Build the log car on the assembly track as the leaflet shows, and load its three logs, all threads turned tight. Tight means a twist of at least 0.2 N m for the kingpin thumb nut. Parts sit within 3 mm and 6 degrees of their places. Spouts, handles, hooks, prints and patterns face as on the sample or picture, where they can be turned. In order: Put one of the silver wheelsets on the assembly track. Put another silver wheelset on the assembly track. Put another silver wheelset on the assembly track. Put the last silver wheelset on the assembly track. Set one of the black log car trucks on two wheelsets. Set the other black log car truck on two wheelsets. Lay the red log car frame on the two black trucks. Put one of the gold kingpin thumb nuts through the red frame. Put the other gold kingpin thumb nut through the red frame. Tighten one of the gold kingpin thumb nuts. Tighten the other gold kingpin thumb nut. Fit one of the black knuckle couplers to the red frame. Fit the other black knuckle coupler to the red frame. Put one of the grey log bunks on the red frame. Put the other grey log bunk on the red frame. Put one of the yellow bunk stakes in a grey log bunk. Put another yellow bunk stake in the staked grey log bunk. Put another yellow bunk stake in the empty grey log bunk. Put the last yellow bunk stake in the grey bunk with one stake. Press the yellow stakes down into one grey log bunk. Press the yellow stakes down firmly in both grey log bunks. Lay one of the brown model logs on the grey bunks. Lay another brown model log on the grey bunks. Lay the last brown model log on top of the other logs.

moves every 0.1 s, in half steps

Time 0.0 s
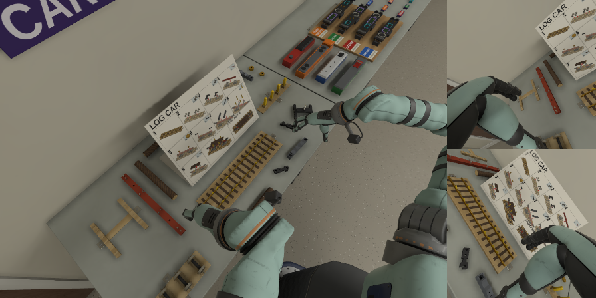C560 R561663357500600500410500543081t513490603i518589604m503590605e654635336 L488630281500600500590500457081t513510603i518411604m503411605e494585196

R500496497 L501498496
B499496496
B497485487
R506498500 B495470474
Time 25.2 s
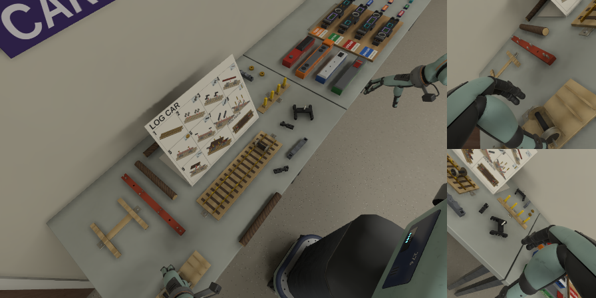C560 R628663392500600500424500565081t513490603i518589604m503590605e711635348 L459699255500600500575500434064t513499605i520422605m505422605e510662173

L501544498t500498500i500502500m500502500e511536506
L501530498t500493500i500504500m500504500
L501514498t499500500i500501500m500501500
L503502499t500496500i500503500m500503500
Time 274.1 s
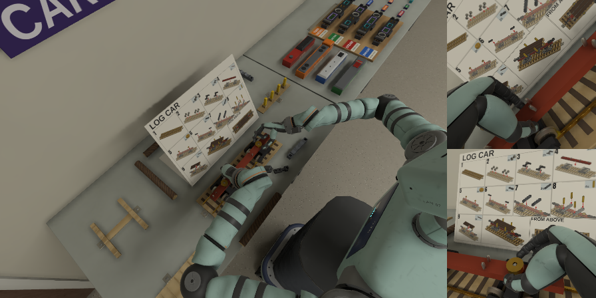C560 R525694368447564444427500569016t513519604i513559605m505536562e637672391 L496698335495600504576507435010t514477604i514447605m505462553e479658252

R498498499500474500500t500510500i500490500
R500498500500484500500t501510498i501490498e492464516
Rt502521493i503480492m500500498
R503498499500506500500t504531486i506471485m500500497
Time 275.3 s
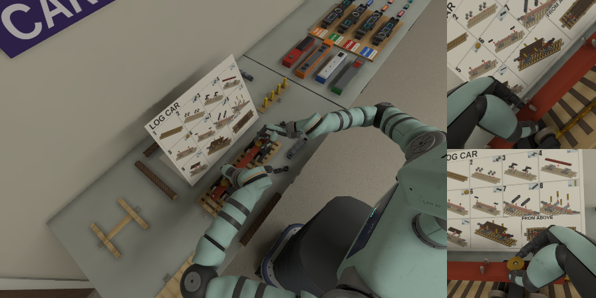C560 R525694367437564456442500582007t510526603i514555606m506536556e637681386 L496698334495600504576507435010t514477604i514447605m505462553e479658252

hold
R502498501t508529487i505468483m500501498
hold
R500498500500500500500
hold
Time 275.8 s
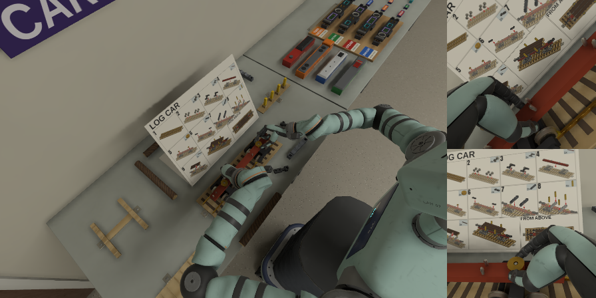C560 R525694367436564458445500583007t510526603i513555606m506537553e637681385 L496698335495600504576507435010t514477604i514447605m505462553e479658252

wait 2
R501498498500500500500
hold
Rt510529487
hold
Rt509527488i505470485
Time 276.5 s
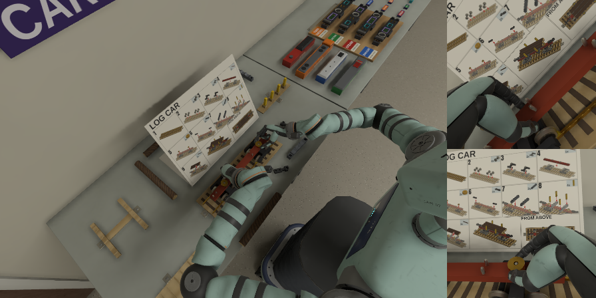C560 R525694367436564457444500583008t510526603i514555606m506537553e637681385 L496698335495600504576507435010t514477604i514447605m505462553e479658252

Rt504514496i502484495
Rt499500500i499500500
Rt500499500i500501500
Rt500498500i500501500
R500498500t500498500i500501500
Rt500497500i500502500
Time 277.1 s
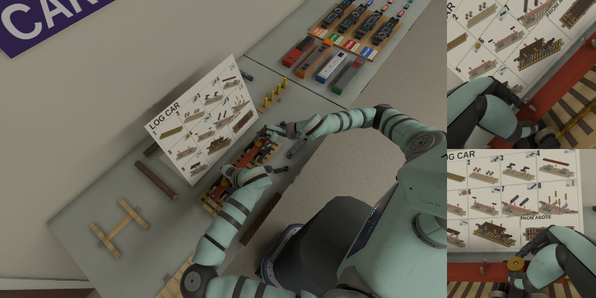C560 R525694367436564457445500583012t509523603i513558606m506537553e637681385 L496698335495600504576507435010t514477604i514447605m505462553e479658252

Rt502491500i500508499m500499504
Rt503491501i500506499m500499506
Rt503494501m500499506
Rm500500505
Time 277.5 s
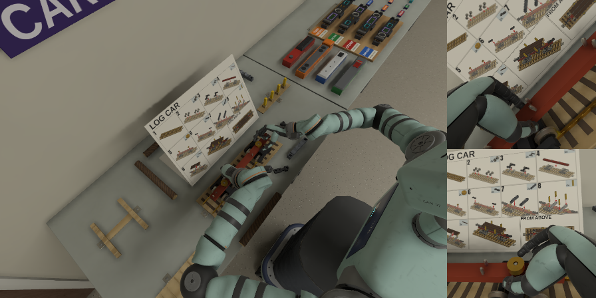C560 R525694367436564457445500583023t512515604i513564605m506536559e636681385 L496698335495600504576507435010t514477604i514447605m505462553e479658252

Rm500500504
hold
hold
hold
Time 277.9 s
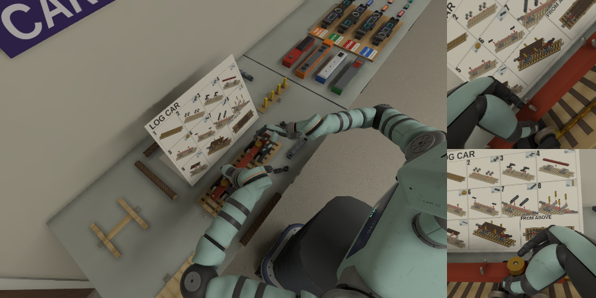C560 R525694367436564457445500583023t512515604i513564605m506536562e636681385 L496698335495600504576507435010t514477604i514447605m505462553e479658252

hold
hold
hold
hold
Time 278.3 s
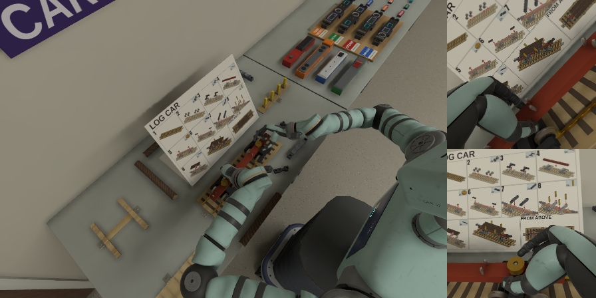C560 R525694367436564457445500583023t512515604i513564605m506536562e636681385 L496698335495600504576507435010t514477604i514447605m505462553e479658252

hold
R503498499502510501500
R504498500503518499500
R504498497500518500500
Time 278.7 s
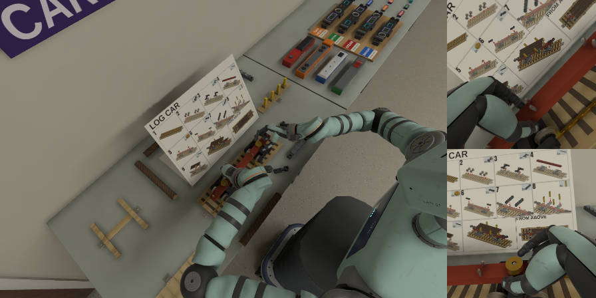C560 R525695368433564463452500588023t512515604i513564605m506536562e636684383 L496698335495600504576507435010t514477604i514447605m505462553e479658252

R500498496500516500500
R499498497500510500500
R501498498500504500500
hold
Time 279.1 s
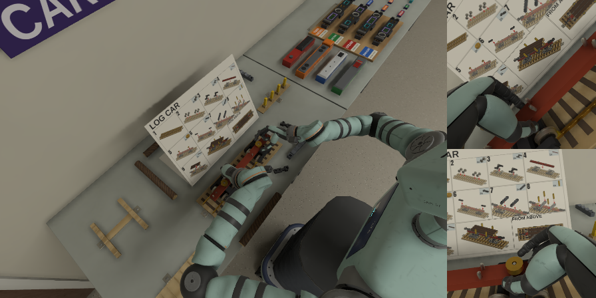C560 R525695368431564467457500590023t512515604i513564605m506536562e634687381 L496698335495600504576507435010t514477604i514447605m505462553e479658252

hold
hold
R498496499500486500500t500501500i499498500
R496494503500470500500t501504500i500497500
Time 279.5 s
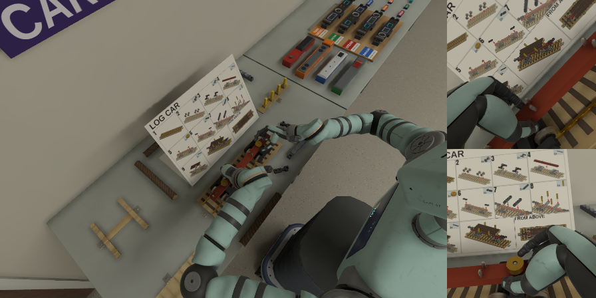C560 R525695367433564462451500587022t512515604i513563605m506536562e635686382 L496698335495600504576507435010t514477604i514447605m505462553e479658252

R497494505502464501500t500501500i500499500
R498496504502464501500
R498496504500464500500
R498496504499464502500t500502500i500498500e499432536
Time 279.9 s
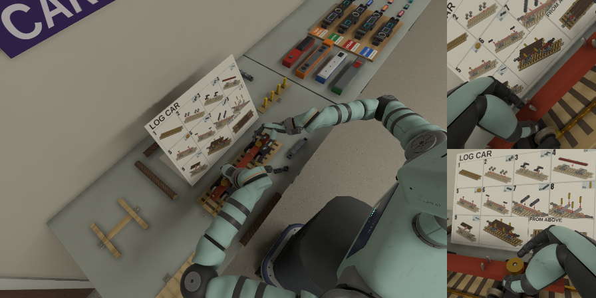C560 R524694368446564446429499570021t513516605i513563605m506536562e637674389 L496698335495600504576507435010t514477604i514447605m505462553e479658252

R496496503499464502500t500505499i500495499
R496496503500464500500t500502500i500499500
R497496501499462497500t500506500i500495500
R498498499499464497500t500510501i500490501
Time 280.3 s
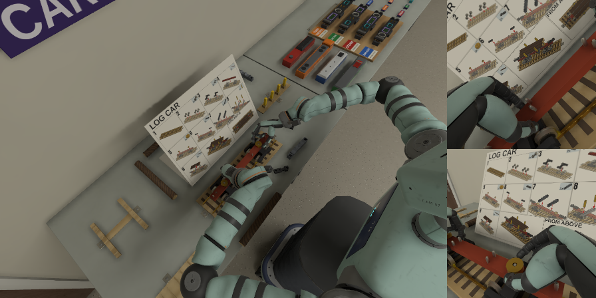C560 R524694368463564433412500548014t513520604i513558605m506536562e634659396 L496698335494600504576507435010t514477604i514447605m505462553e479658252

R499496497500478500500t501508498i501491498m500500499
Rt502519493i503483493m500500498
R502498496500506500500t503529486i505474486m500500497
R503498499500516500500t503529487i505473487
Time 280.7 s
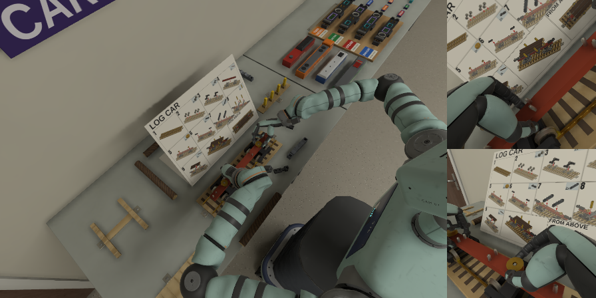C560 R524694368464564432411500546009t514524604i513554604m506536560e633656397 L496698335495600504576507435010t514477604i514447605m505462553e479658252

R504496500500524500500t502530487i504472487m500500497
R505496498502530501500
R505498498502532501500m500500497
R504498497500532500500
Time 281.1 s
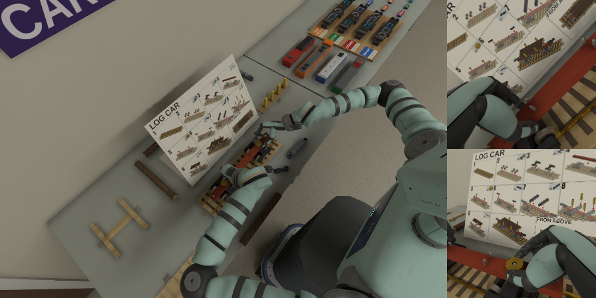C560 R525694368450564442423499564008t513524604i515554605m506536557e636662395 L496698335495600504576507435010t514477604i514447605m505462553e479658252

R504496497500532500500
R504498497500532500500t504529487i503472486m500500497
R503498495500532500500t505526489i502475488
R503500495500532500500t506523491i502477490
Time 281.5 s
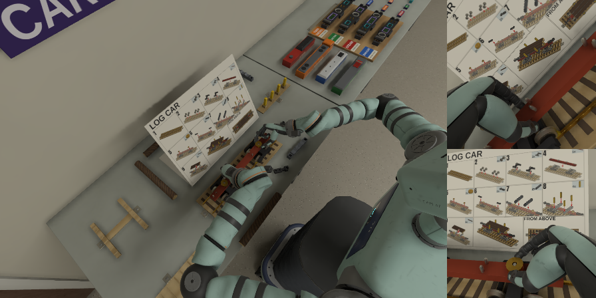C560 R525694368438564455441500581007t510525603i515554605m506536554e637673390 L496698335495600504576507435010t514477604i514447605m505462553e479658252

R502500496500530500500t507524491i502476489m500501499
R502500496500526500500t508527489i503472486
R500500496500516500500t508528487i503471485
Rt509528488
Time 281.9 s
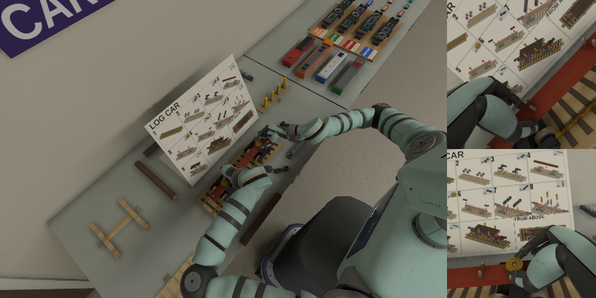C560 R525694368432564464454500589007t509526603i515555605m506537553e635681386 L496698335495600504576507435010t514477604i514447605m505462553e479658252

Ri504472486
R501502498500502500500
hold
hold
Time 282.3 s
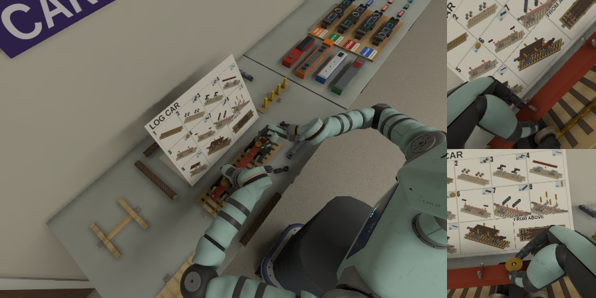C560 R526694368432564465454500589007t511526603i513553604m506537553e635681386 L496698334494600504576507435010t514477604i514447605m505462553e479658252

Rt511528488
Rt506521492i504480492
R494498495500494500500t501508498i501493498
R493498496500486500500t498500500i499501500
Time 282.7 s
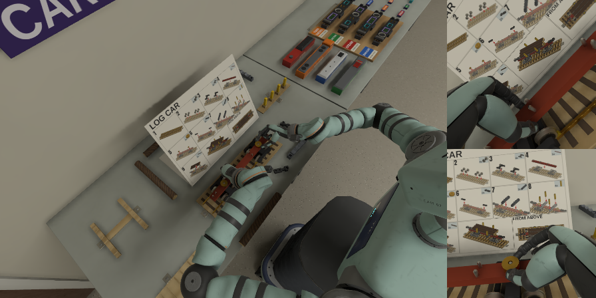C560 R526694368433564464452500588008t513525604i515553605m506537553e636681386 L496698334494600504576507435010t513477604i514447605m505462553e479658252

R491496495500478500500t497499500i496502500 L503498499
R493494496501474498500t499499499i499502500 L503494499t502478493i503523491
R495488497505474494500t500499499i500502500 L502494501t501492499i501508498
R497480496514476487500t501495500i500505500m500500501 L503494499t499500500i499500500
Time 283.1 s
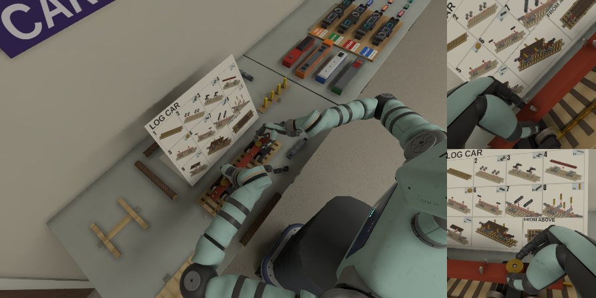C560 R525693368442568455438499578013t510521603i513556605m506537553e636673390 L496698335495600504576506435011t514478605i514447606m505462553e479658252

R497474496520476483500t502488500i500512500m500499505 Lt500501500i499499500
R497470496524474481500t502482501i499517501m500500505 L501492498t500501499i500498499
R497470496530472477500i499514501m500500505 L501482498t500502499i500498499
R497472494534470477500i500508500m500500505 L501472498t500505500i500494500m500500501
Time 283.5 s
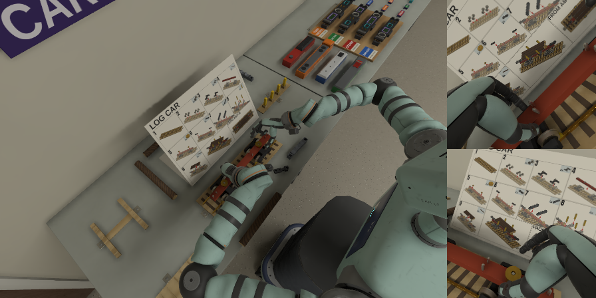C560 R524688368463584461423495563038t512505604i512573606m506537559e630660396 L496695335495600504576507435015t513481604i514444605m505462553e479657253

R497472494534470477500 L500462496t499510500i499489501m500501505
R497474494534472479500 L499454497t499513500i499485500m500502506
R497478494529476484500i500501500 L501458498t499513500i499485500m500501506
R497484496520482488500 L501470498t500509500m500500505
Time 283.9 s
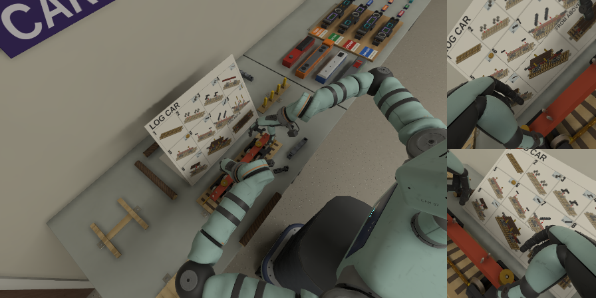C560 R524684367482595477411494546041t513503604i513575605m506537562e622650398 L496687335495600504576507435036t512494605i513427606m505464560e478652253

R499490497511492492500 L501484498
R501494498504498497500
hold
hold
hold
